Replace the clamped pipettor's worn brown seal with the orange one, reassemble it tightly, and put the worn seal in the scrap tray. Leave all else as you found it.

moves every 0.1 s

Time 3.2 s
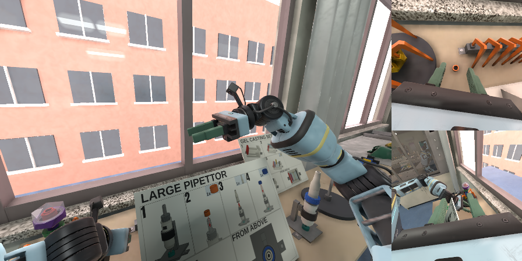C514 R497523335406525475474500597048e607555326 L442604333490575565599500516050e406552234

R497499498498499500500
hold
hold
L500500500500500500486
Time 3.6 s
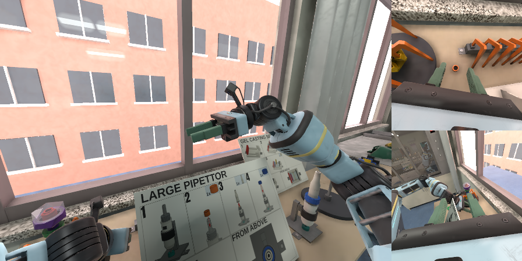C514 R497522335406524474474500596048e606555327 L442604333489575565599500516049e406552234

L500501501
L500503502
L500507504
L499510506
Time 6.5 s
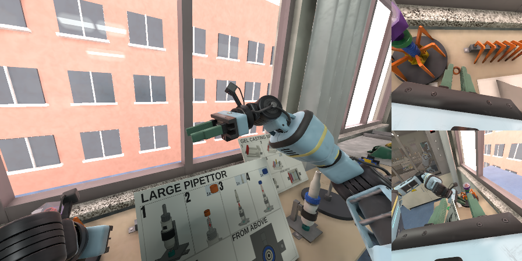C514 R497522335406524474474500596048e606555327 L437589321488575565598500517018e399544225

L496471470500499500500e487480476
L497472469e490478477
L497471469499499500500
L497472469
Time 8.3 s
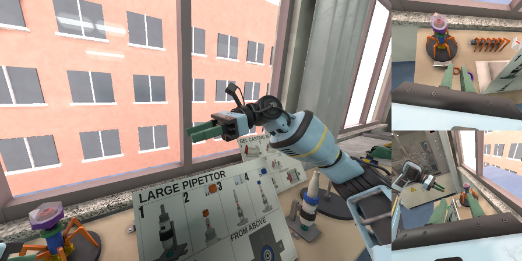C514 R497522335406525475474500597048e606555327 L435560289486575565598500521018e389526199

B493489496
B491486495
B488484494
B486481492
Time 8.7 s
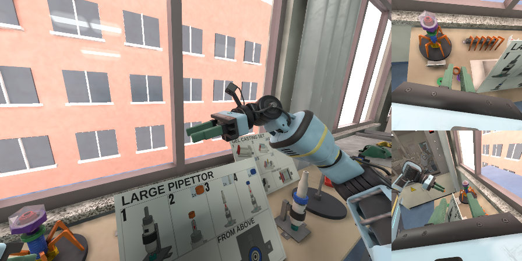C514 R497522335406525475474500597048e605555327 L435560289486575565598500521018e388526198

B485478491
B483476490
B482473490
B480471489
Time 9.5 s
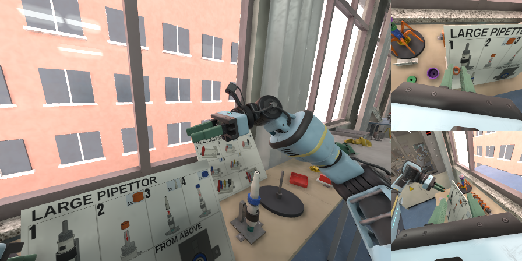C514 R497522335406524475474500597048e604555327 L435560289486575565598500521018e387526198

B474463485
B474463485
B473462485
B473461484
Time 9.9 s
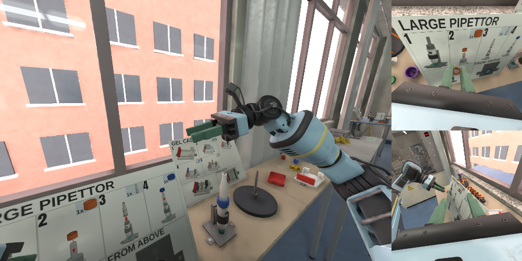C514 R497522335406524475474500597048e603555327 L435560289486575565598500521018e387526198

B473461484
B472461484
B472461485
B473462485
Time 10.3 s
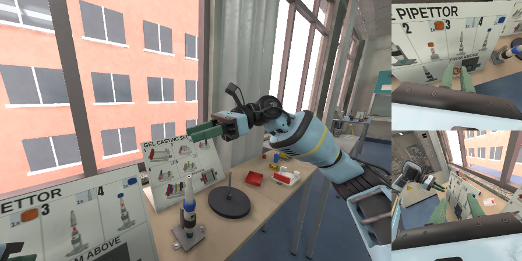C514 R497522335406524475474500597048e603555327 L435560289486575565598501521018e387526198

B474463485
B475464485
B475464486
B476466486
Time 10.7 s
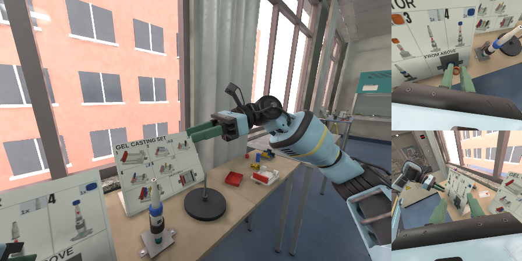C514 R497522335406524475474500597048e604555327 L435560289486575565598501521018e387526198

B477468487
B479470488
B481472489
B482474489
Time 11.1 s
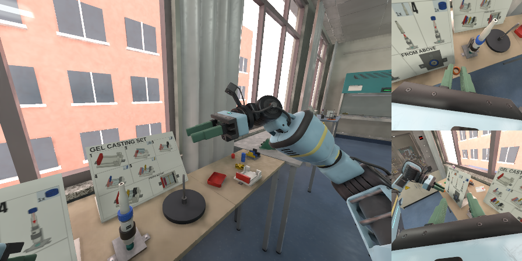C514 R497522335406524475474500597048e604555327 L435560289486575565598501521018e388526198

B483476490
B485478492
B487481493
B489484494
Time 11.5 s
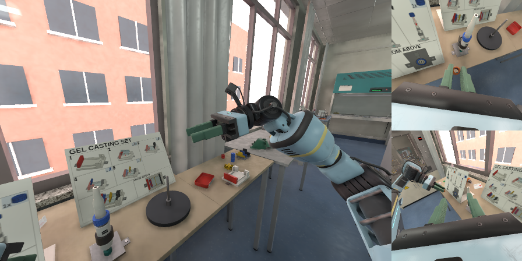C514 R497522335406524475474500597048e605555327 L435560289486575565598501521018e388526198

B491488495
B494491496
B496493497
B497496498
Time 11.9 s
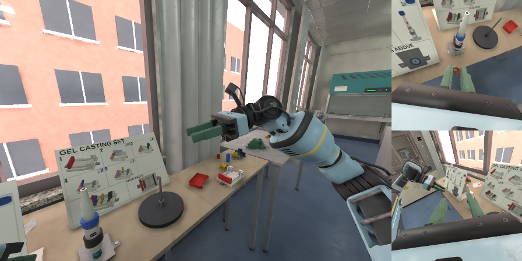C514 R497522335406524475474500597048e606555327 L435560289486575565598501521018e389526199

hold
hold
hold
hold
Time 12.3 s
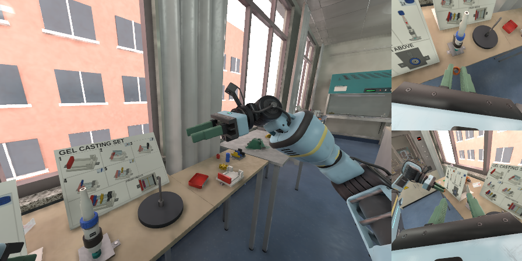C514 R497522335406524475474500597048e607555327 L435560289486575565598500521018e390526199

hold
hold
hold
hold
R494506500
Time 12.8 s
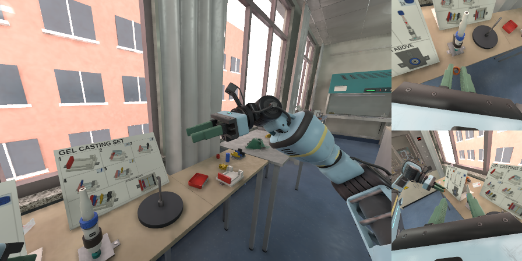C514 R497522335406524475474500597048e606555327 L435560289486575565598501521018e389526199

R488513500
R478523500
R470530500
R464536499
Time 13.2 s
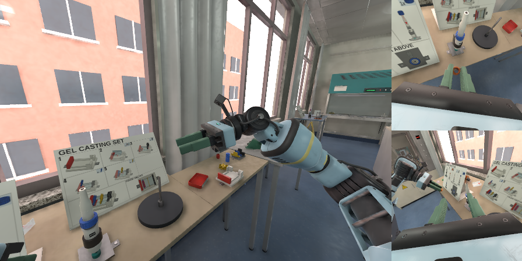C514 R488532335406525474474500596048e602559330 L435560289486575565598501521018e389526199

R463538499
R462538499
R462538499500501500500
R463538500
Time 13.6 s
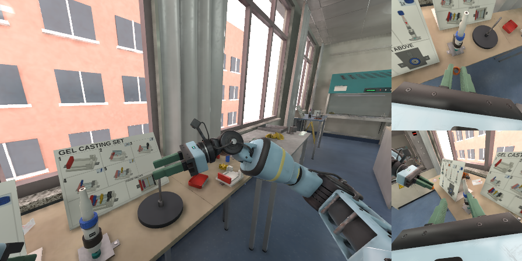C514 R474546335406524474474500597048e592567335 L435560289486575565598501521018e389526199

R463538500
R462539500e472518507
R462538499501501500500
R463537499
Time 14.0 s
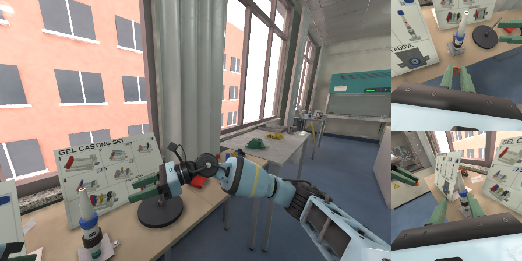C514 R455565335406525475475500597048e579575338 L435560289486575565598501521018e389526199

R464536499
R469529499
R474521499
R483512499
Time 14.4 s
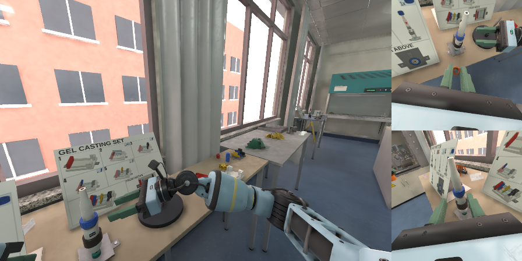C514 R441577334406525476475500597048e567582338 L435560289486575565598501521018e390526199

R491505498
R496501499
hold
hold
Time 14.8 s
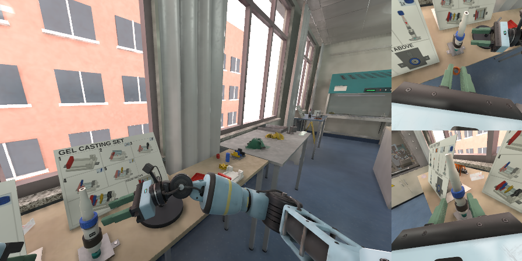C514 R438579334406525476475500597048e564583338 L435560289486575565598501521018e389526199

hold
R497500500500500501494
R493501500
R490502500
R489503500
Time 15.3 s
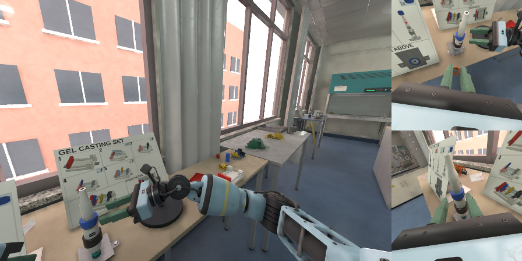C514 R436579334406524476475500597042e562584338 L435560289486575565598501521018e389526199

R484505497
R478507494
R479505491
R481504489
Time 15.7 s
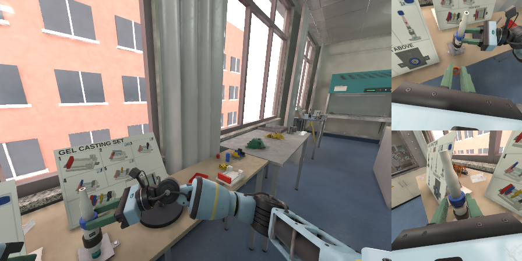C514 R428582331406524476475500597042e554585337 L435560289486575565598501521018e390526199

R470502487
R458502485
R468501494
R491500507
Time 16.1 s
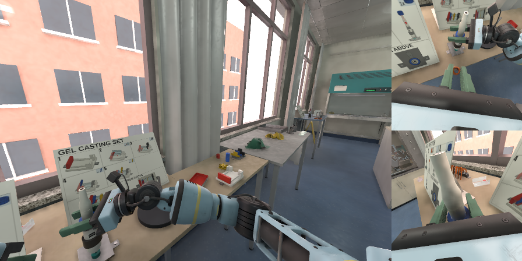C514 R415582328406524476475500597042e542586336 L435560289486575565598501521018e390526199

R522499515
R541500516e540498506
R532500507
R509499494
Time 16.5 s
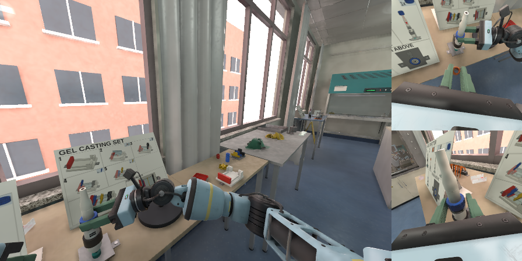C514 R425582332406524476475500597042e552585338 L435560289486575565598501521018e389526199

R479500486
R460500485
R469500495
R492499507
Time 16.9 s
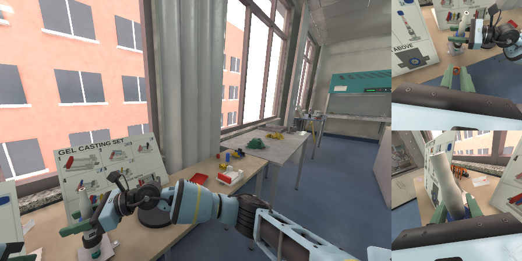C514 R415582328406524476475500597042e542585336 L435560289486575564598501521018e390526199

R521499515
R540500516
R533500507
R509500494
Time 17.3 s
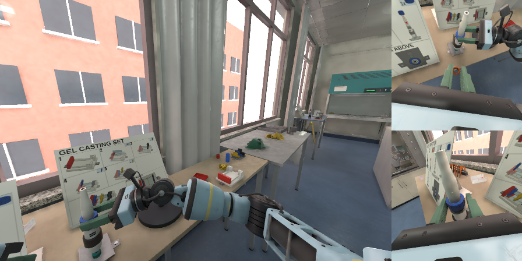C513 R424582332406524476475500597043e552586338 L435560289486575565598501521018e389526199

R478501486
R460500485
R469500495
R492499507
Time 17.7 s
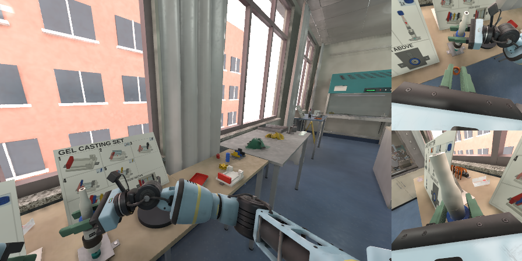C514 R415582328406524476475500597042e542585336 L435560289486575564598501521018e390526199

R522500515
R540500516
R532500506
R509499494
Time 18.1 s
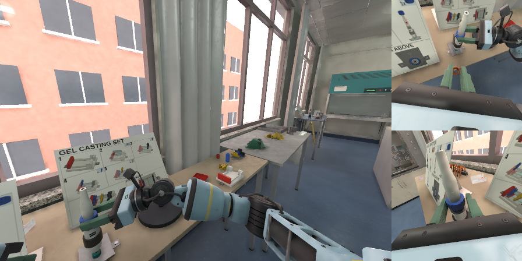C514 R425582332406524476476500597042e552586337 L435560289486575565598501521018e389526199

R478500486e481496500
R460500485e462496497
R469500495
R492499507
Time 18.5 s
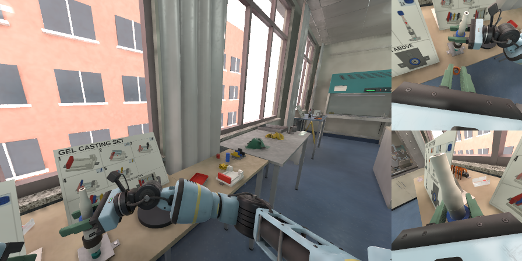C514 R415582328406524476475500597042e542585336 L435560289486575565598501521018e390526199

R521500515
R540500517
R532501514
R513501509
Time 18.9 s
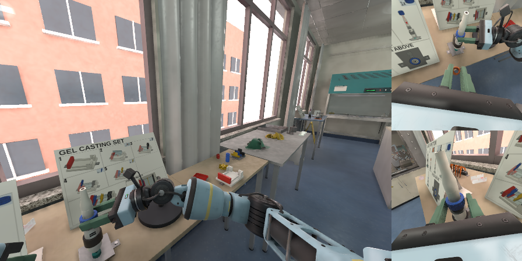C513 R425582332406524476475500597043e551586338 L435560289486575565598501521018e389526199

hold
hold
hold
R500500499
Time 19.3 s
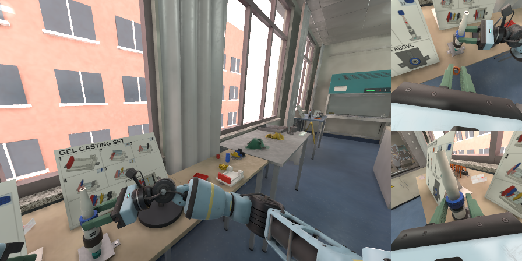C513 R426582332406524475474500597044e552586338 L435560289486575565598501521018e389526199

R496500492
R477500487
R461500487
R469500495
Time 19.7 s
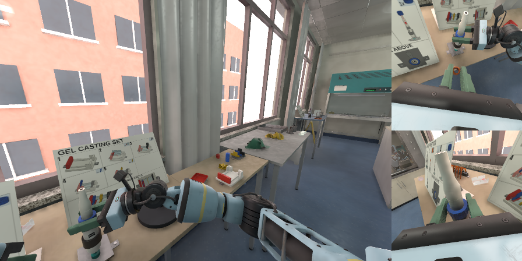C514 R417582328406524476476500597042e544585336 L435560289486575564598501521018e389526199

R492499506
R523500514
R541501515
R531499512501501499500
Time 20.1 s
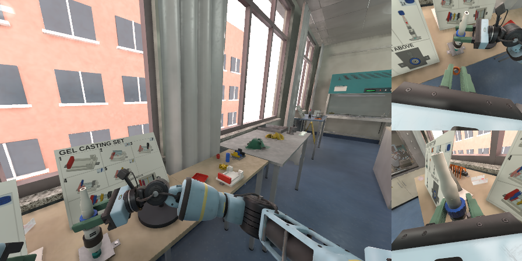C513 R423582332406524476475500597043e549586337 L435560289486575565598501521018e389526199

R510496506501501496500
R497491501502500493500
R495488499502500490500
R496487498503500488503
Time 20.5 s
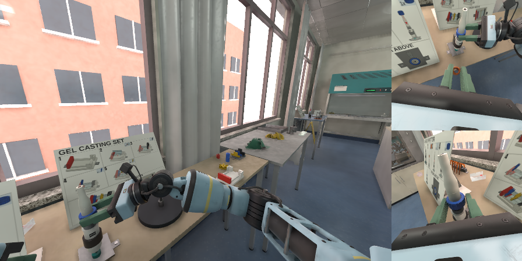C514 R425579332409534477475500597042e550580339 L435560289486575565598501521018e390526199

R496486498503501489500
R497489498502501492500
R498494498502500494500e493485502
R499498499
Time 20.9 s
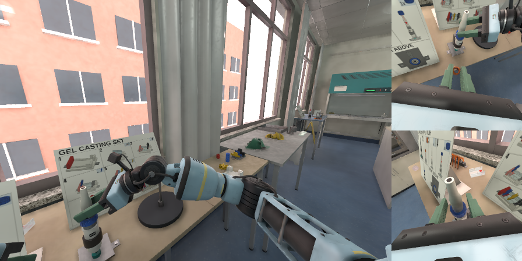C514 R424575331413545479476500597045e545571341 L435560289486575565598501521018e389526199

hold
hold
R500500500500500500460
R500500500500500500460
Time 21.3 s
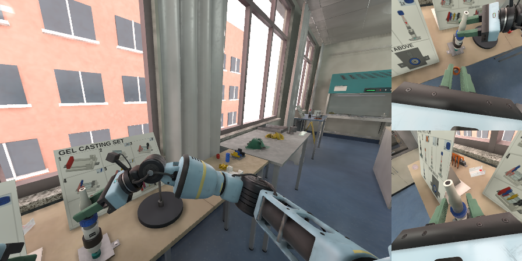C514 R423574331414547479476500597037e544571341 L435560289486575565598501521018e389526199

R500500500500500500463
hold
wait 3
R500499500
R500497500
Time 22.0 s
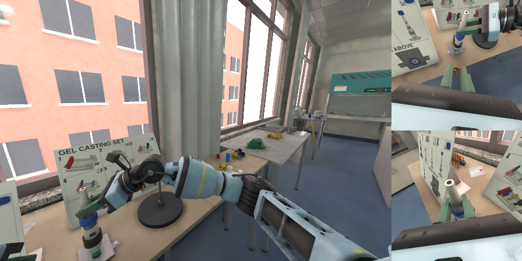C514 R423574331414547479476500597024e544571341 L435560289486575565598501521018e389526199

R500494500
R500491500
R500485500
R500477500
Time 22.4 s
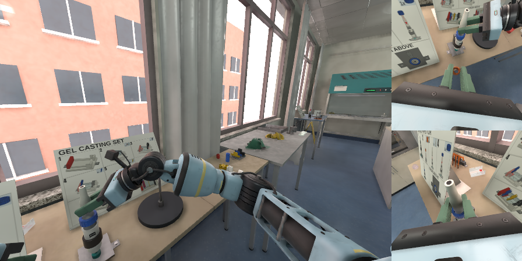C514 R424573331415548478476500597025e544569341 L435560289486575565598501521018e390526199

R501465502
R505459504
R511482507
R516492513
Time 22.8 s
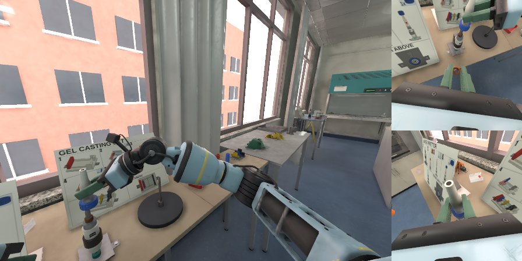C513 R426560333414547479476500597024e544564342 L435560289486575565598501521018e389526199

R522504517500501500500
R526515519
R524529517499501500500
R521539515
